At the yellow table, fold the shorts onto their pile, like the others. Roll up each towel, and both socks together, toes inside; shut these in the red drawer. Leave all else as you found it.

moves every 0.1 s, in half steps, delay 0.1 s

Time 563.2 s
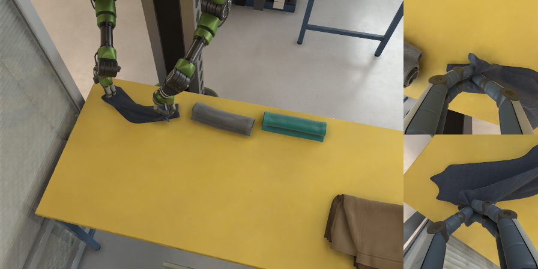C562 R381870499498600492567496426000t500495646i512509647m488507647e388785571 L449871472500600500401500487000t500510645i512497646m488497647e505785545

R502514492504498500500 L495514496
R503514498503500498500 L497514502
R507514503503500498500 L498514508
R508516509503500498500 L498514515
R510514512504500500500 L498514520
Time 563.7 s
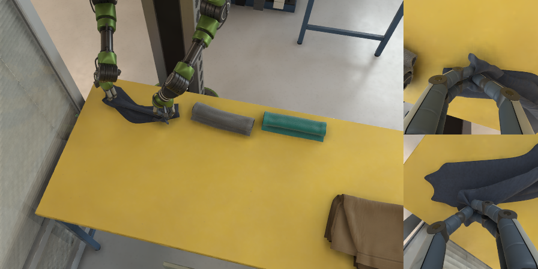C562 R381874498499600496568498426000t500495646i512509647m488507647e388786567 L448874471500600500401500487000t500510645i512497646m488497647e504785543

R510514515 L499514522
R511512517504500500500 L501512523
R511510517 L499510522
R509510518 L499508522
R510508520502500499500 L501506521
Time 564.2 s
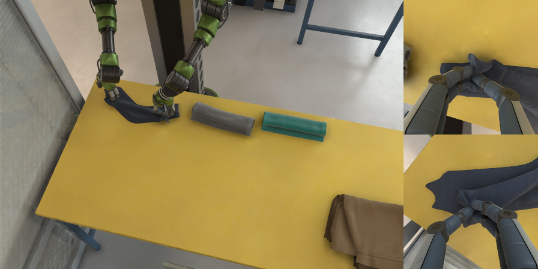C562 R383877500499600498568499426000t500495646i512509647m488507647e388786567 L448877475500600499401500487000t500510645i512497646m488497647e506785545

R510508520502500499500 L501506521
R509506518 L502506522
R508506516502500499500 L501504521
R507504515 L502502518
R506502513502500499500 L500502512
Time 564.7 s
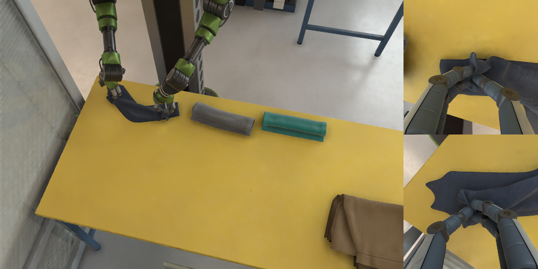C562 R385878504500600499568500426000t500495646i512509647m488507647e387786568 L448878479500600499401500487000t500510645i512497646m488497647e508784546

hold
L500500504
hold
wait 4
R500496500 L501496502
R501490502498500501500 L501490502
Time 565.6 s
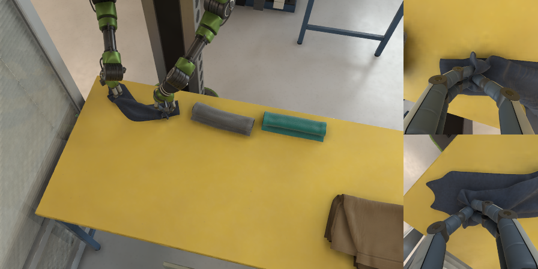C562 R386879505500600500568500426000t500495646i512509647m488507647e387786569 L448879481500600499401500487000t500510645i512497646m488497647e509784547

R501482502497502502500 L499484503
R504478502 L498478504
R506476501496504500500 L498476504
R507478503496504500500 L497478502
R507484503496504500500 L498484504
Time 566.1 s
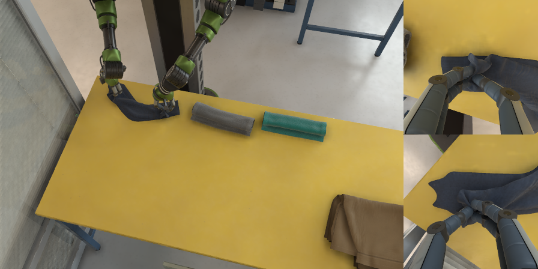C562 R386875505499600498566499425000t500495646i512509647m488507647e386785572 L447875481500600499401500487000t500510645i512497646m488497647e510784549

R508490505 L496488505
R511496507500504500500 L498494511503498501500
R513498513500504500500 L496498517
R516500518500506500500 L498500523
R516502521 L499502524500498500500
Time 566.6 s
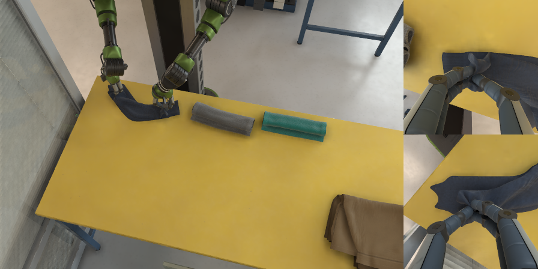C562 R388873506499600497565498424000t500495646i512509647m488507647e385785573 L447873483500600500401500486000t500510645i512497646m488497647e511783549

R513504518500504500500 L500504519
R509506514500504500500 L501506513
R504510510502504499500 L502510506500498500500
R502514506 L502514503
R499518506503502498500 L501520502500496500500
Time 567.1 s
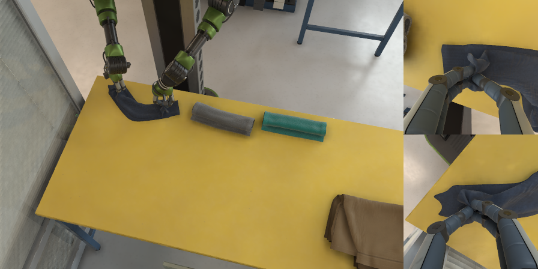C562 R390874510499600497562499422000t500496646i512509647m488507647e384784575 L447874486500600500401500485000t500510645i512497646m488497647e513783550

R498522504503502498500 L503522501
R498520504504502500500 L504520502
R498516504504500500500 L503514501
hold
R498504501 L501504502
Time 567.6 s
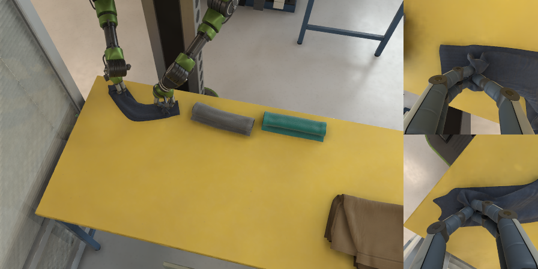C562 R390878510500600500561500421000t500496646i512509647m488507647e385785573 L447878486500600500401500483000t500510645i512497646m488497647e512783549

hold
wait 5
R500502500 L500502500
hold
hold
R501500502
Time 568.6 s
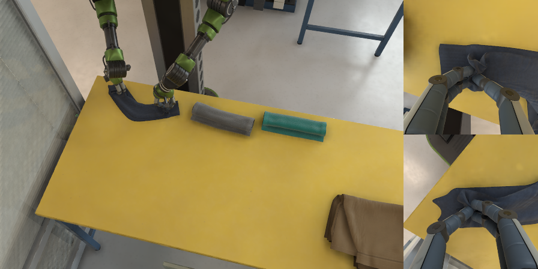C562 R390879510500600500561500421000t500496646i512509647m488507647e385785572 L447879486500600500401500483000t500510645i512497646m488497647e512783549

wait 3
Rt500517491 Lt500484492
Rt500507495i500493496m500496497 Lt500492496i500502498m500504497
Rt500489499i500508499m500510500 Lt500508500i500486501m500487500
Rt500476500i500518499m500520500 Lt500519500i500475501m500476500
Rt500474501i500521501m500522501 Lt500521501i500474501m500475500
Rt500483500i500515500m500515500 Lt500514500i500484500m500483500
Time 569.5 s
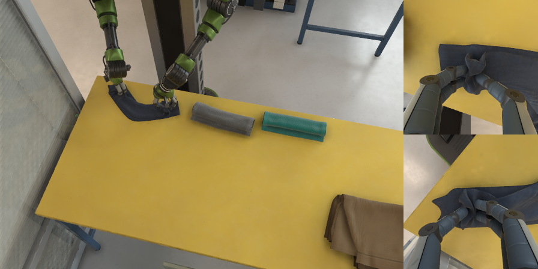C562 R390879510500600500561501421021t500481645i512519646m488519646e385785572 L447879486500600500401500483022t500521645i512482647m488482647e512783549

Rt500493500i500506500 L501500502
Rm500502500 Lt500501500m500498500
hold
R499500503 L503502501
R496500505 L506502501
R495502508 L508502502
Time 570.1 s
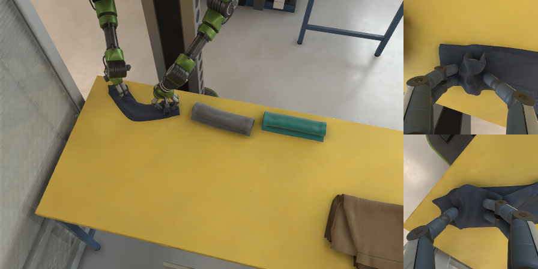C562 R389879511500600500561501421042t500469646i512529646m488529647e385785572 L448879486500600500401500483042t500530645i512471646m488471646e512783549

R494502509 L509502504
R495502508 L509502504
R495502508 L509502504
R495502508 L509502504
R494502509 L508502502
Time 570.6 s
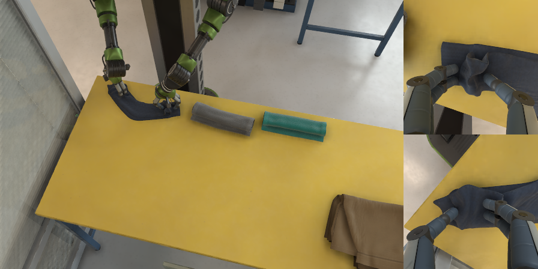C562 R388880512500600500561500421042t500469646i512529646m488529647e385785573 L449880487500600500401500483042t500530645i512471646m488471646e512783550

R494502509 L508502502
R494502509 L508504502
R496502509 L511504502
R496502509m500499500 L511504502
R495502508 L511502502
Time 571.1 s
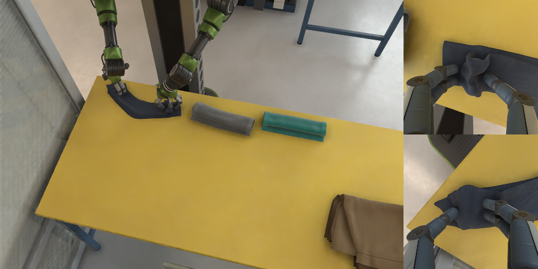C562 R387880513500600500561500421043t500469646i512529646m488530647e385784574 L451880487500600500401500483043t500531646i512471646m488471646e512783551

R495500508 L508502502
R494500506
R498502504 L506502501t500498500
Rm500498500
L503502501
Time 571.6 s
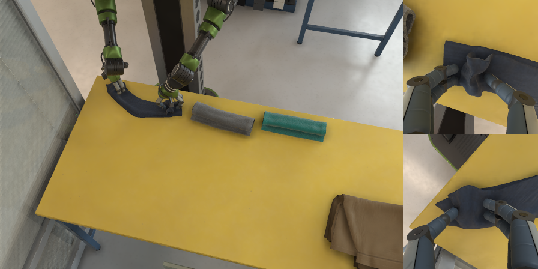C562 R386880515500600500561500421043t500469646i512529646m488530647e385784576 L452880487499600500401500484043t500531646i512471646m488471646e512783552

Ri500500501
Lt500497500
hold
Rm500497499
R498502501500502500500 L502502499
R501502502 L500502496500502500500
R503500501500506500500 L498502489500504500500
R503502501501508502500i500501500m500499500 L497502483499506498500
R504502500501510502500t500501500 L494502475499510498500
